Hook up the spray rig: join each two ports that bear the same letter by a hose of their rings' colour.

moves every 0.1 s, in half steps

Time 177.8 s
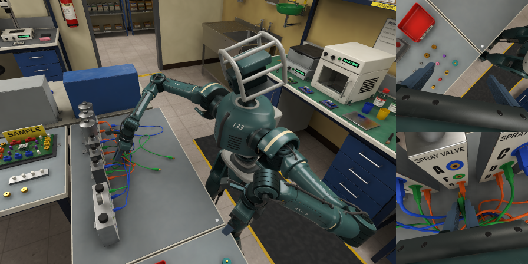C539 R400714459455587481460500592014e451644537 L534664349479596516560500580110e612647333

hold
hold
hold
R483498500499502503500
R467494497498504505500
R466494493498504505500
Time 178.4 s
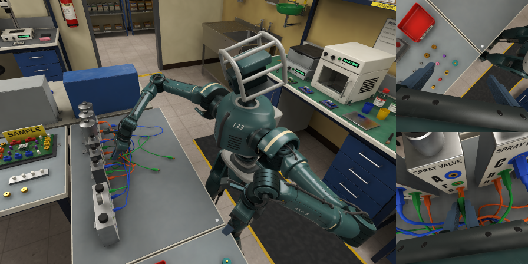C539 R396713459453586480462500592014e451645536 L534664349479596516560500580110e612647333

R474498493
R480500492
R480500492
R479500491
R478500491499500503500
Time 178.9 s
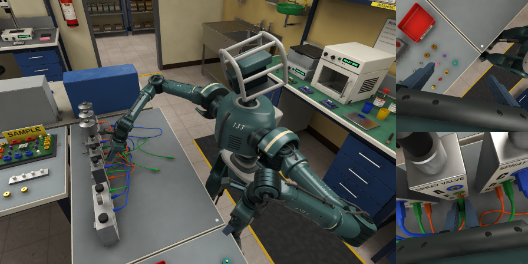C539 R392713457452586481462500593014e449645533 L534664349479596516560500580110e612647333

R468502488497498510500
R464504488496496512500
R461500487500500500500
R456496484506506487500
R456498484500506500500e490490472
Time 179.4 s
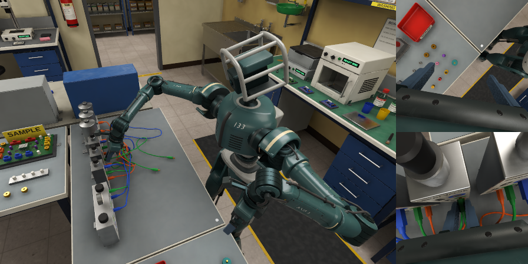C539 R390713456458589484463499593014e448645528 L535664349479596516560500580110e612647333

R461500487492500520500
R482500496490498519500
R499500503495498508500
R501500504
hold
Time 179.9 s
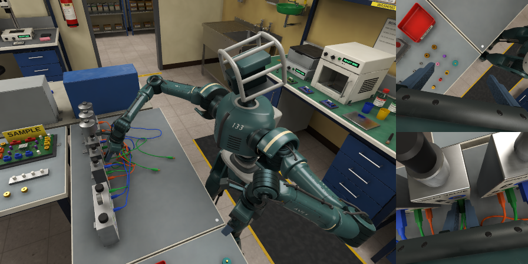C539 R389713456453586480461500592014e448644531 L534665348479596516560500580110e611647333

R501500502
hold
R501500502500502500513
R501500502
R497500499
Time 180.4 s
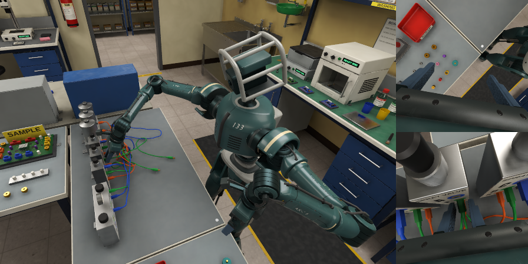C539 R389713456452586481462500592027e448644531 L534664349479596516560500580110e612647333

hold
R500500500500498500500
R506488504
R513474506
R524454506500494500500
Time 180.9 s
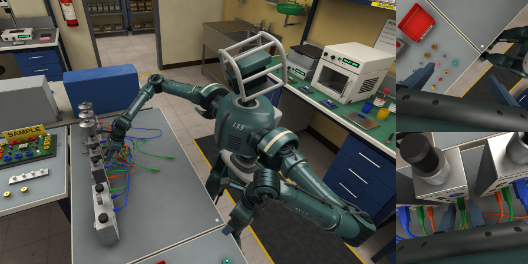C539 R391710457453586480461500592027e449644532 L534664349479596516560500580110e612647333

R532440507500486500500
R540436504500470500500
R547442500499454498500
R549456495499440498500
R552470491499432498500e524498536
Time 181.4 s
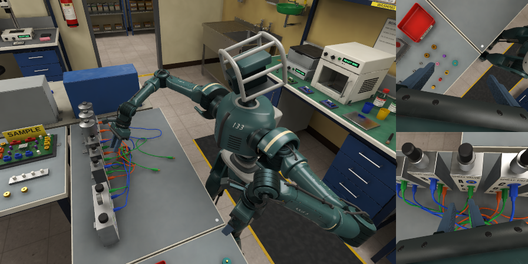C539 R403696457463586464430500571027e455641543 L534664349479596516560500580110e612647333

R554486491500428500500e518502525
R555500493500428500500e513506519
R554514495500428500500e509510512
R554522497501428497500e505506507
R552528498502428499500
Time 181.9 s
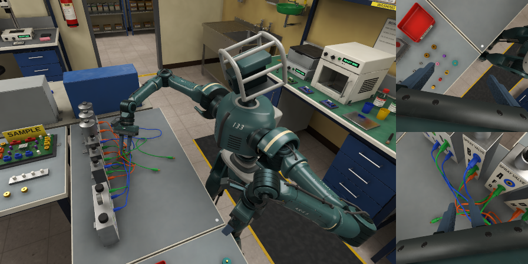C539 R417697456493586449401500514027e459643548 L534665349479596516560500580110e612646333

R552530496500426500500
R554532497500426500500
R553532500500428500500
R554532501500428500500
R552532502500428500500
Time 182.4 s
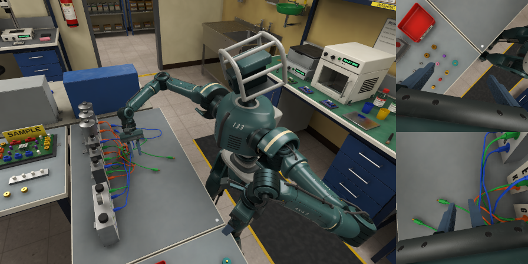C539 R431706456525586456413500451027e456646544 L534664349479596516560500580110e612646333

R550532503500428500500e478506463
R551532505500428500500e477502461
R549532505500428500500
R549534505500430500500
R545532507500432500500
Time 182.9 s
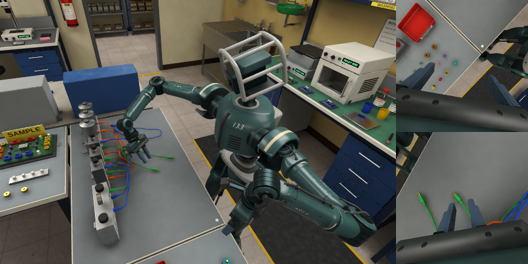C539 R444714457546586479460500408027e450648535 L534664349479596516560500580110e612646333

R541528506500436500500
R529520504501452502500e486502467
R520514503501468502500e492500477
R510506503500484500500e497500491
Re499502496
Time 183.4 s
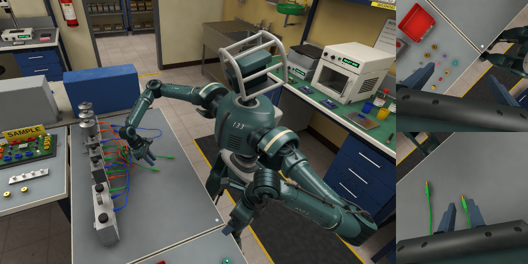C539 R450718458550587495492500400027e447649528 L534664349479596516560500580110e612646333

R500502500
hold
R500502500501500502496
R500520500500494513500
R501542497502488523500
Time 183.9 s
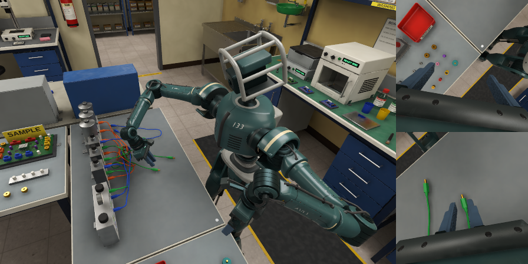C539 R450721458545589497494500400023e447649527 L534664349479596516560500580110e612646333

R503558497501486527500
R502560499501488525500e496504489
R500550500500492517500
R498534501
R500518500
